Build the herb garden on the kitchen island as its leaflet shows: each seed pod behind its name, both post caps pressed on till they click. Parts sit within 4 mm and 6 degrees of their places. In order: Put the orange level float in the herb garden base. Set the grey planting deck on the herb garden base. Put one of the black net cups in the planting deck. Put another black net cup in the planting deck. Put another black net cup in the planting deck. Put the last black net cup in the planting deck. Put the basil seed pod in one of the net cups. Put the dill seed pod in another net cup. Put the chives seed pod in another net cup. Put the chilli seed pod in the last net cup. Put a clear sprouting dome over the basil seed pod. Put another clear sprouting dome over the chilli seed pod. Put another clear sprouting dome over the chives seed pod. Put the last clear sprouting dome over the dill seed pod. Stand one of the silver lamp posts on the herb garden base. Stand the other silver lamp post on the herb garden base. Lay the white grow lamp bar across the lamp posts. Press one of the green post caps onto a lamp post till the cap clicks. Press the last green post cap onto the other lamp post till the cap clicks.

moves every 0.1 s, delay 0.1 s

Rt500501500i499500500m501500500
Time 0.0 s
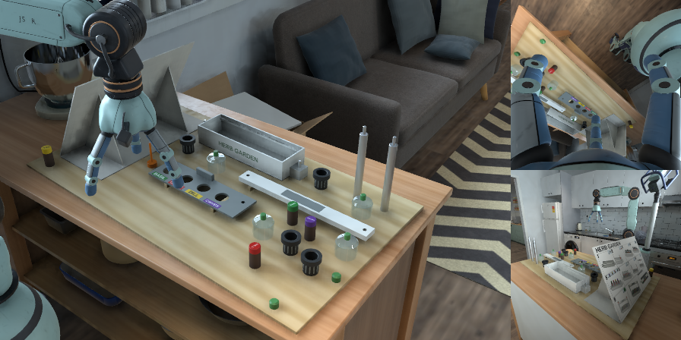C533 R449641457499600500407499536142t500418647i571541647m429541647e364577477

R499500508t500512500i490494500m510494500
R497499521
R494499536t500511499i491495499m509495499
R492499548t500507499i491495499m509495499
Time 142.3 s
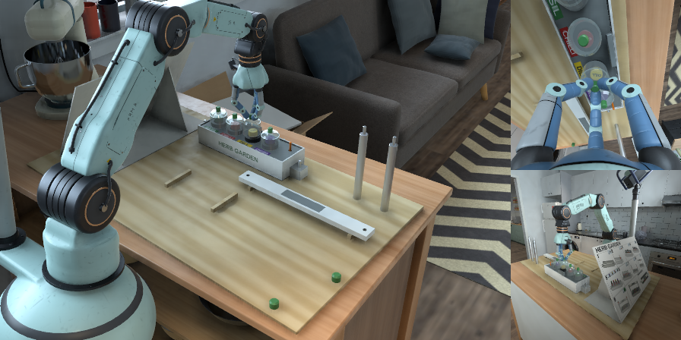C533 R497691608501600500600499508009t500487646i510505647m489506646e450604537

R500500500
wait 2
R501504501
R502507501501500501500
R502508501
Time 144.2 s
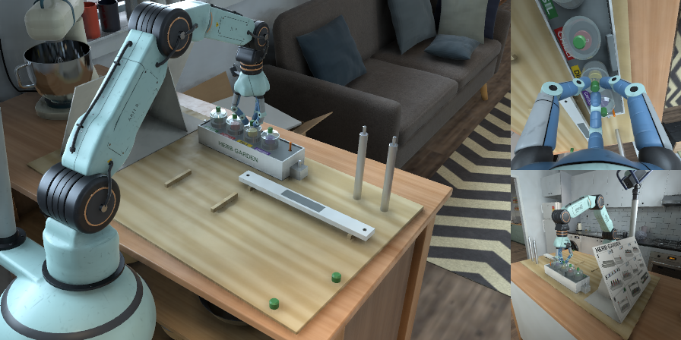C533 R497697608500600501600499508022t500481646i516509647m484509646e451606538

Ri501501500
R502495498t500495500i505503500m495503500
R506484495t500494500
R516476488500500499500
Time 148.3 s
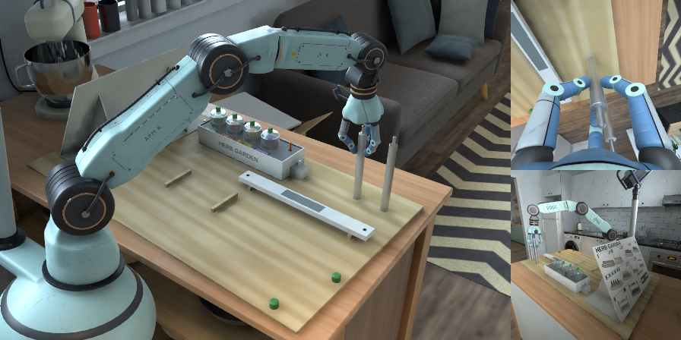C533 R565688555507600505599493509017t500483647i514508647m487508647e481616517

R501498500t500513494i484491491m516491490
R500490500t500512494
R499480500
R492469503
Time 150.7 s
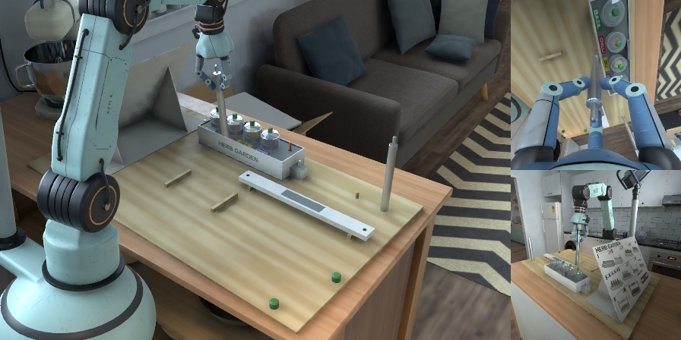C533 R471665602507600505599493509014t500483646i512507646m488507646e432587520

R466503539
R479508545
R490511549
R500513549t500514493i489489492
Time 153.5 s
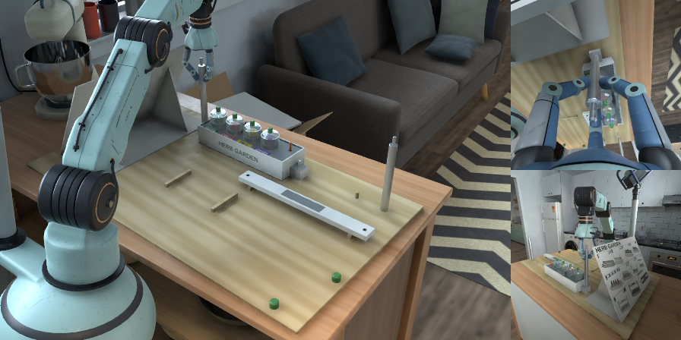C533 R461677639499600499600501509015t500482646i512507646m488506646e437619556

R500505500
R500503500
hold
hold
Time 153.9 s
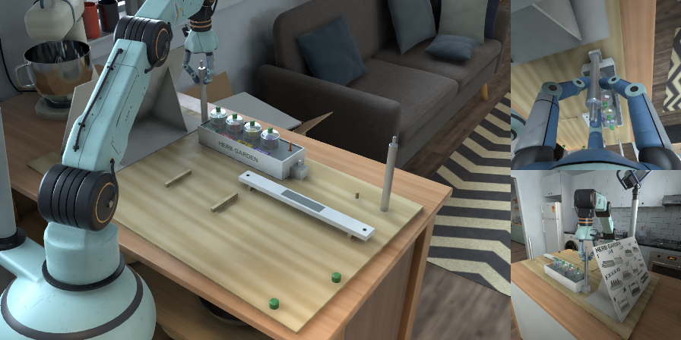C533 R461679639499600499600501509014t500482646i512507646m488506646e437618556

hold
Rt500515492i491489493m508489494
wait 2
Rt500508496i496495497m504495497
Rt500500501i500500501m501500500
Rt500498500i502501500m498501500
Rt500496500i504502500m497502500
Rt500495500i506504500m493504500
Rt500495500i506504500m493505500
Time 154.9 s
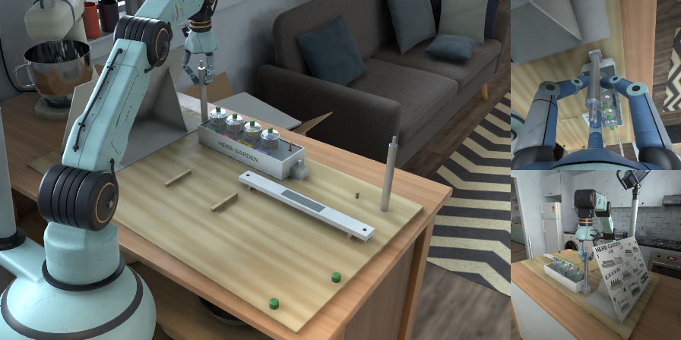C533 R461679639499600499600501509023t500478646i516509646m485508646e437618556

Rt500499500i504503501m495504501
hold
R500493500
R500480500
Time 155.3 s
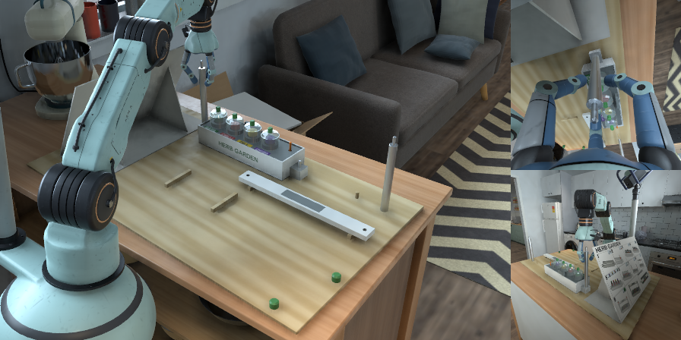C533 R461678639499600499600501509031t500476647i520511647m480512647e437618556

R500467495
R501458488500500499500
R511462479500500498500t500498500i502501500m498501500
R526476470500500497500
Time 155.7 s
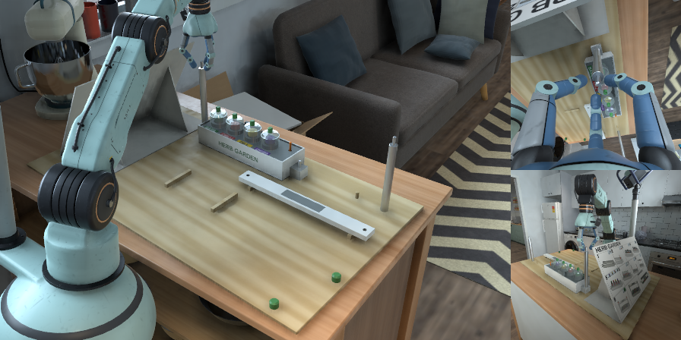C533 R463662634501600499600499509031t500476646i520512647m480512647e437614552

R538488465500500497500
R541496465500500497500
R543500466500500496500
R543501467500500496500
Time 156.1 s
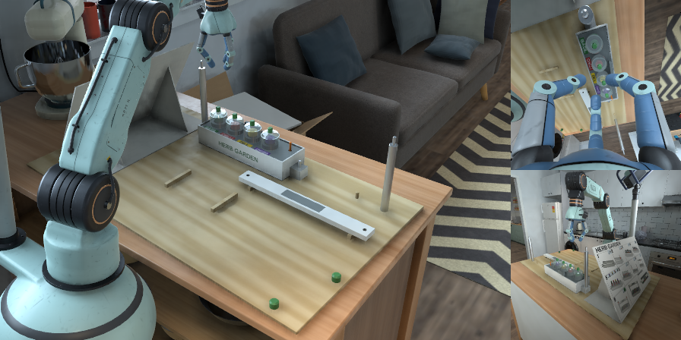C533 R481659619505600500599495509035t500475647i522512647m478513647e441602539

R543502467500500497500
R544502466500500497500
R543502467500501497500
R544502466500501497500
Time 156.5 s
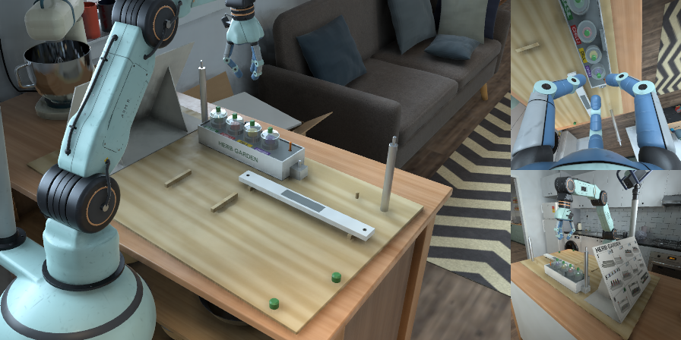C533 R500660604509600501599491509035t500475647i522512647m478513647e446597531

R543502467500500497500
R544502466500500497500
R543502467500500497500
R543502467500500497500
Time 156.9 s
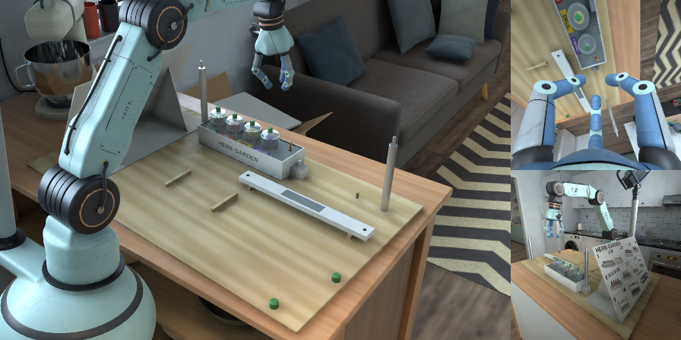C533 R519661589513599501599487509035t500475647i522512647m478513647e452596525

R544502466500500497500
R543502467500500496500
R543502467
R543501467500500497500
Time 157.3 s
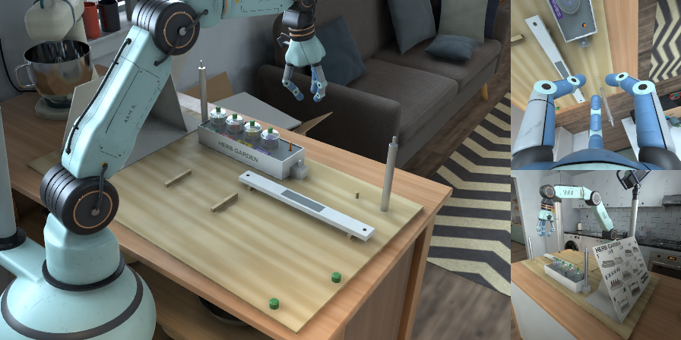C533 R538662575517599502598483509035t500475647i522512647m478513647e459598520

R544502467500500496500
R545502466500500496500
R544503466500500497500
R543502467500500497500
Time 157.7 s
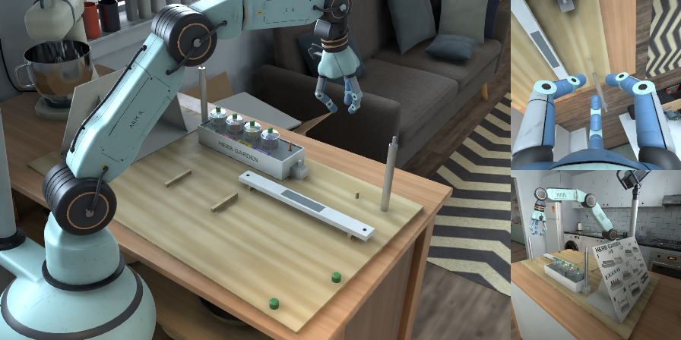C533 R560663558521598502597479509035t500475647i522512647m478513647e468603516

R543502467500501497500
R544502467500501497500
R539503471500500497500
R529506478500500497500
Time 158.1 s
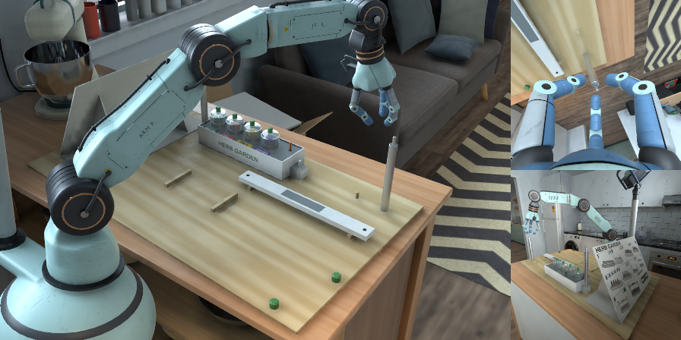C533 R576664546524597502597476508035t500475647i522512647m478513647e480612512

R516505487
R506502495
hold
hold
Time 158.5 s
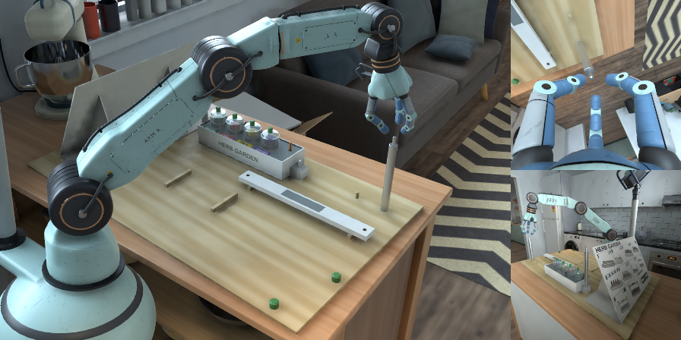C533 R580665543526597502596474508035t500475647i522512647m478513647e483615511

R500500500
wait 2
R499510500
R498521499
R499528499
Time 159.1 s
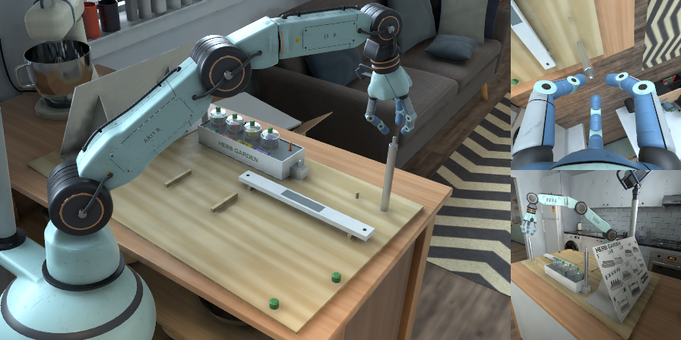C533 R580668543526597502596474508035t500475647i522512647m478513647e482613511

R500531500
R500532500
R500531500t500505500i495498500m505497500
R500525500
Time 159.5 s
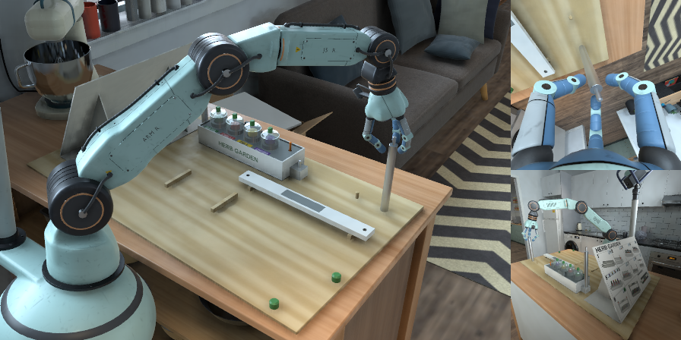C533 R580682542526597502596474508035t500475647i522512647m478513647e482614511

R500518500t500505500i495497500
R500509500t500505500i495497500m505497500
Rt500505500i495497500m505497500
Rt500505500i495497500m505497500
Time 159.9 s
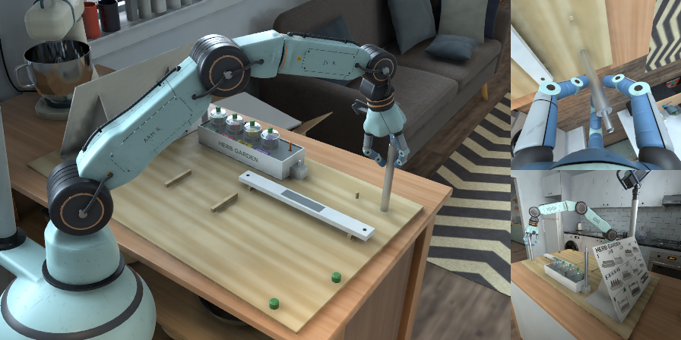C533 R580688542526597502596474508020t500482647i515509647m485509647e483614512

Rt500505500i495497500m505497500
Rt500504498i494497497m506497497
Rt500509495i487492492m513492492
Rt500515491i480488486m520488486
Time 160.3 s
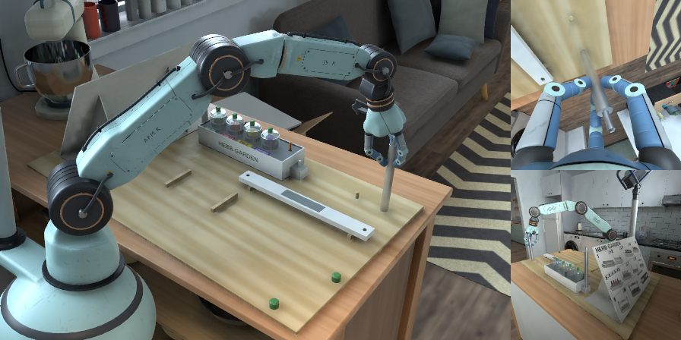C533 R580688542526597502596474508016t500484646i513508647m486507647e483614512

Rt500516491i480488486m520488486
R500498501t500515492i481489487m520489487
R499491501
R496484503
R485483511m519489488
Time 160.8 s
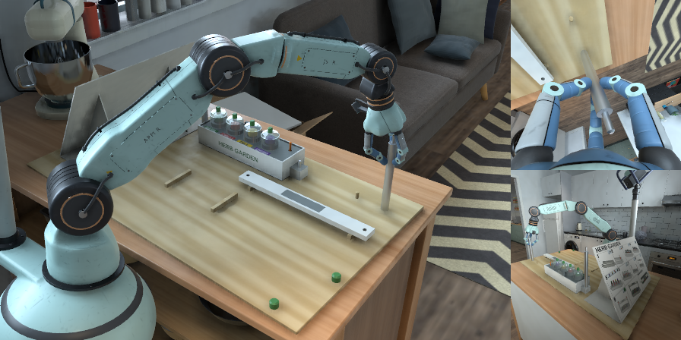C533 R580686543526597502596474508015t500484646i513507646m487507646e482613512

R473487520
R465490525500500501500
R462491528
R462492528
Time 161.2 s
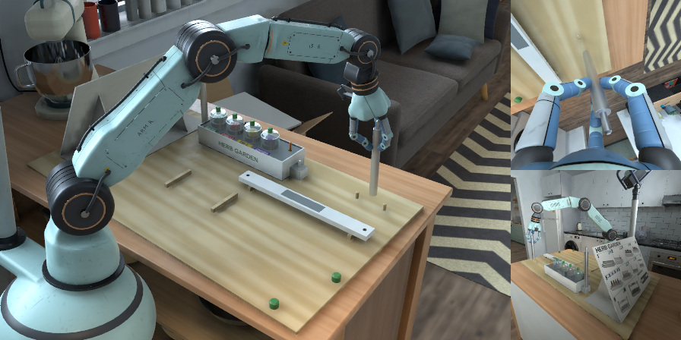C533 R567680552525597502596474508015t500484646i513507646m487507646e472604515

R461492529500500501500
R461492529500500502500
R461492529
R461492529
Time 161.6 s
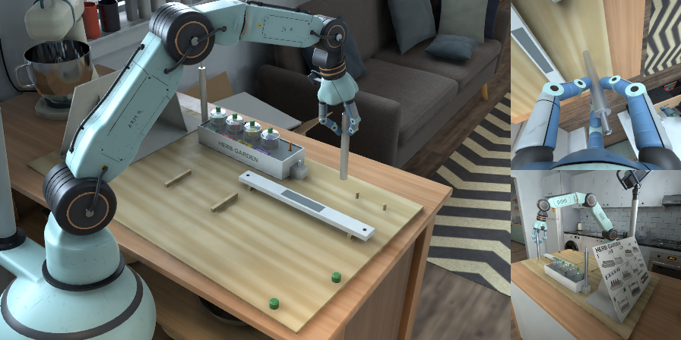C533 R550677564524597502597476508015t500484646i513507646m487507646e461598517

R461492529
R463493526500500502500
R467494523
R476498518
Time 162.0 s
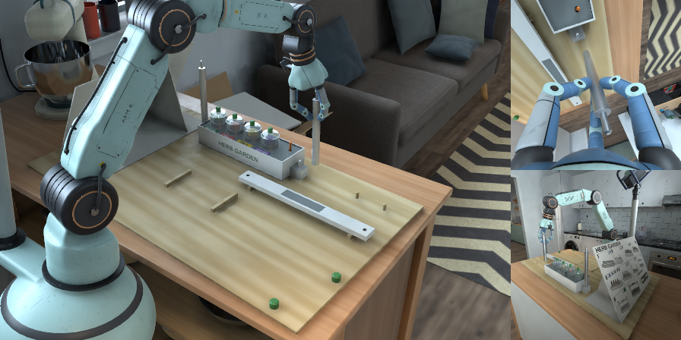C533 R534674576523597502597477508015t500484646i513507646m487507646e453594520

R486502512501500501500
R494503505
R498501501
hold
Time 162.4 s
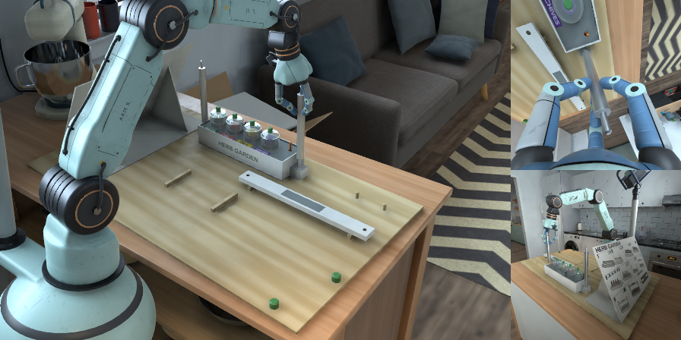C533 R528674580523597503597477508015t500484646i513507646m487507646e452594520

hold
hold
hold
R501502500499500501500
R502503500
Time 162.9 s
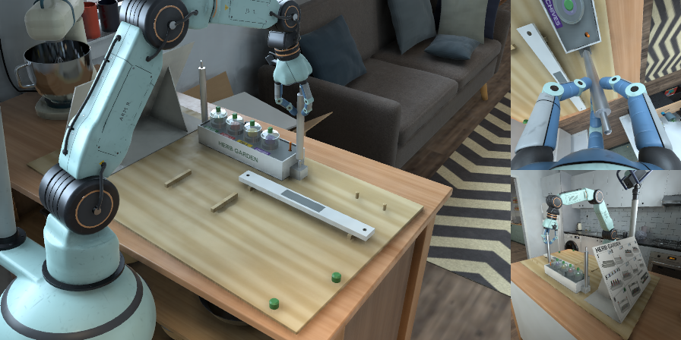C533 R528674580522597502597478508015t500484646i513507646m487507646e452594521

R503504501499500501500
R502504501
R501505500
R500505500
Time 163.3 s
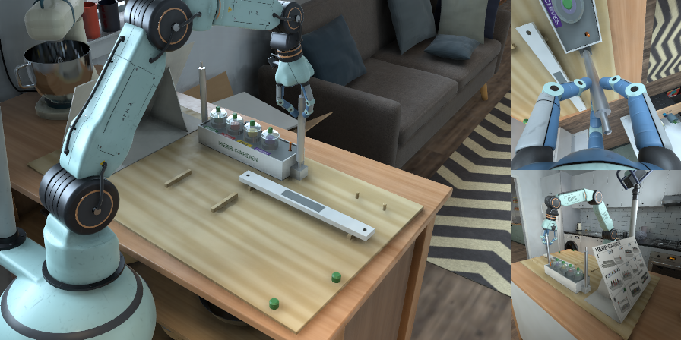C533 R529676581521598501597479508015t500484646i513507646m487507646e454596522

R500505500
R500505500
R500505500
R500505500
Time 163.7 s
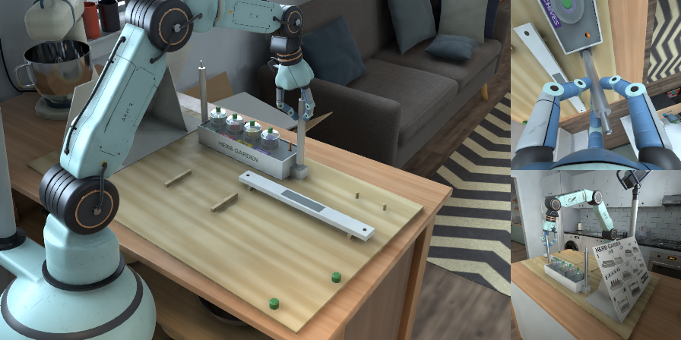C533 R529678581521598501597479508015t500484646i513507646m487507646e454596522

R500505500
R500504500
R500504500
R500504500
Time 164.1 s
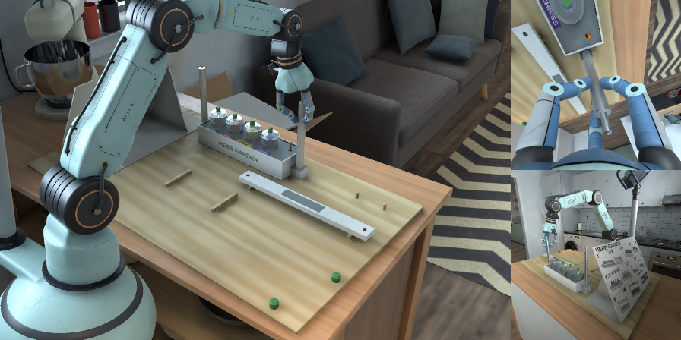C533 R529680581521598501597479508015t500484646i513507646m487507646e454596522

R500503500i481490488m518488487
hold
R500500500
hold
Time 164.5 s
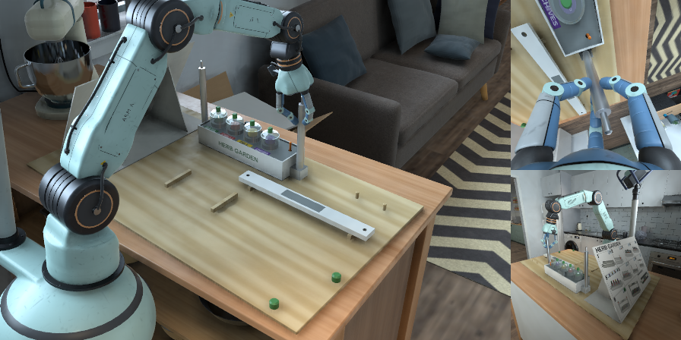C533 R529681581521598501597479508015t500484646i513507646m487507646e454596522

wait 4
Rt500513493i485491491m516490490
Rt500506498i493496497m507496497
Rt500499500i501500500m499500500
Rt500497500i502501500m498501500
Rt500495500i504502500m496502500
Rt500494500i506503500m494503500
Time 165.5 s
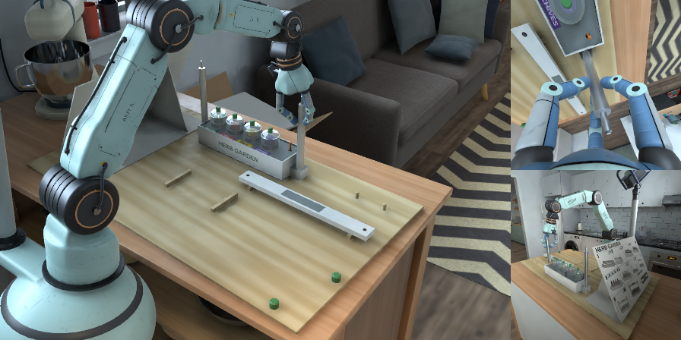C533 R529681581521598501597479508020t500481646i515509646m484508646e454596522

Rt500495500i506503500m495504500
Ri504502500m497503500
R500499500t500499500m499501500
R500490500
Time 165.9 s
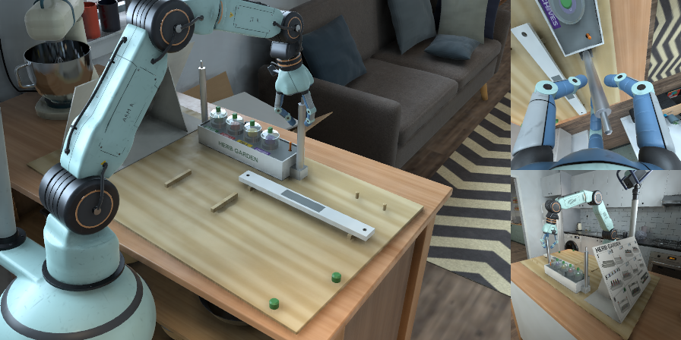C533 R529681581521598501597479508031t500476646i520511646m480512646e454596522

R500477500
R497464498
R493455495500499500500t500496500i504502500m496502500
R484467486498491502500t500484500i514508500m486508500
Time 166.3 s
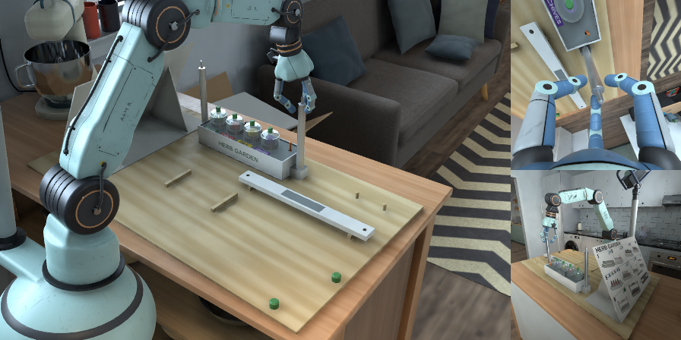C533 R528666580521598502597479509032t500476646i521512646m479512646e451593519

R475487475496482505500t500481500i517510500m483510500
R482509466495476506500
R496523461495474507500t500493500
R509530459496474507500
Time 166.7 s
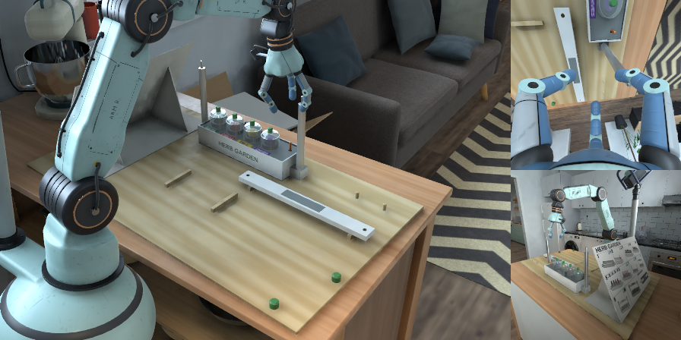C533 R521668566513599501590488541069t500457646i537521646m463521646e446588512

R516531459496474507500
R519533461497473507500
R519535467498474506500
R515542475499483504500
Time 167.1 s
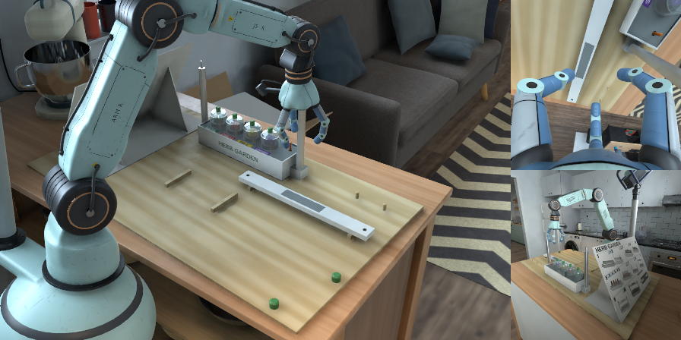C533 R528682550502600501568498573071t500457646i538522646m462522646e454590509

R510549483
R506551492
R502551497
R501543500
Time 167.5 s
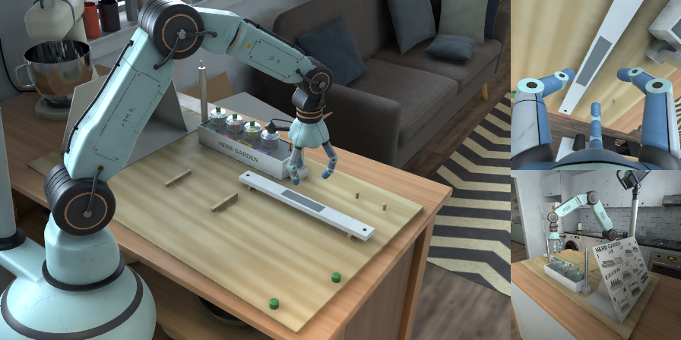C533 R531704545500600501564500577071t500457646i538522646m462522646e463596512

R500534500
R500519500
hold
hold
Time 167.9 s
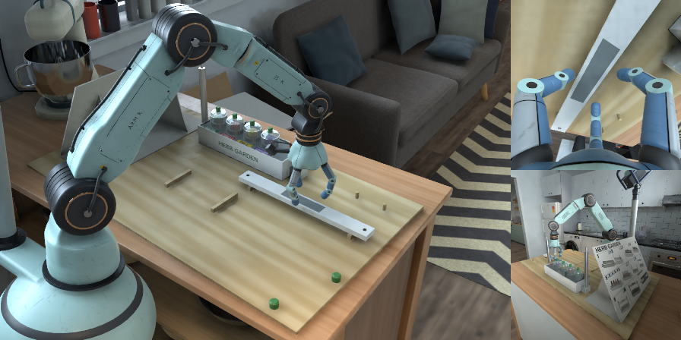C533 R531714545500600500564500577071t500457646i538522646m462522646e466600514

hold
R500500500
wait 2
R499508500
R498515500t500506500i495497500m505497500
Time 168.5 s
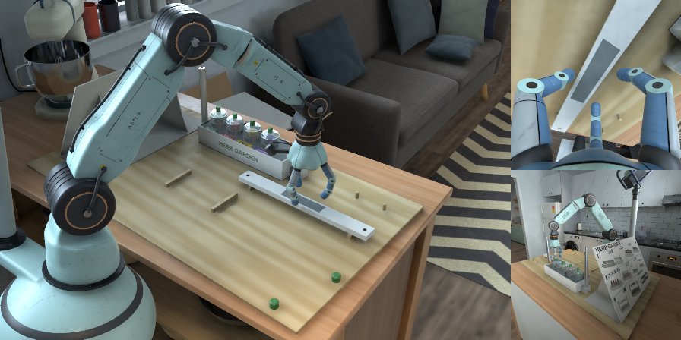C533 R530715545500600500564499577071t500457646i538522646m462522646e467600514

R498516501t500512500i490494500m510494500
R499512501i490494500m510494500
R500506500t500503499i496498499m504498499
Rt500504498i495497498m505496498
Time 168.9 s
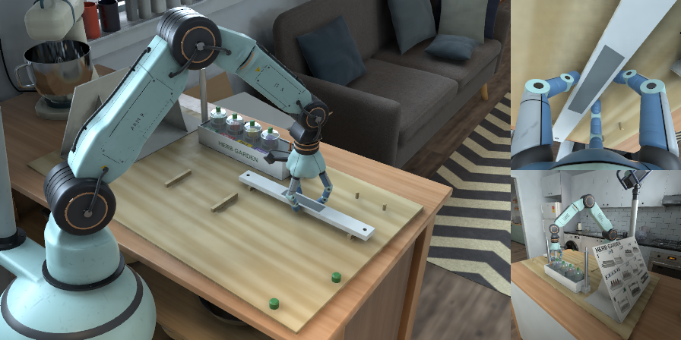C533 R530720545500600500564499577054t500465647i530518647m470518647e468602515

Rt500509497i491493496m509493496
Rt500510497i490493496m510492496
Rt500512497i490492497m510492497
Rt500513497i493492498m507492498
